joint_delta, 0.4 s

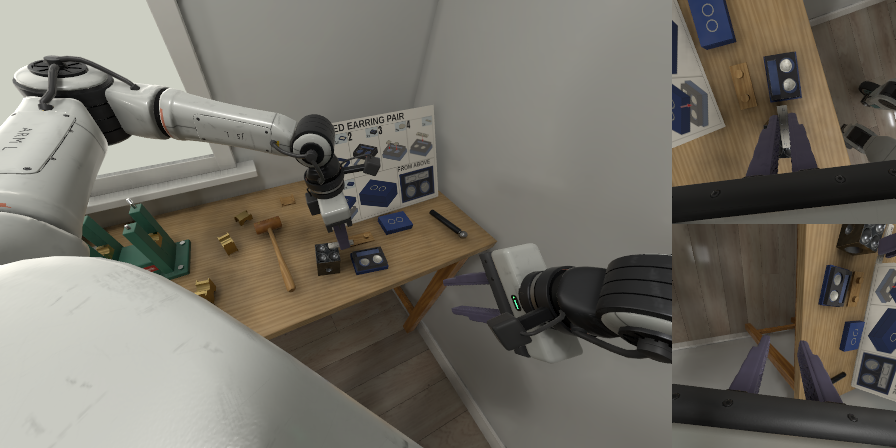R joints 74 43 -78 130 -117 78 -47, 414 -64 130, 34 31 -89, 66 60 46, 40. L joints 102 53 -109 117 -90 68 15, 439 191 110, 13 -15 -98, -74 -67 0, 13. Torso joints 409. Base. Head 30 47. Camera 139 39 527, 59 34 -73, 50 -87 0

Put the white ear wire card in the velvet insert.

R500501500500500499499500 L468467496452484472490497 B500500500 E499500
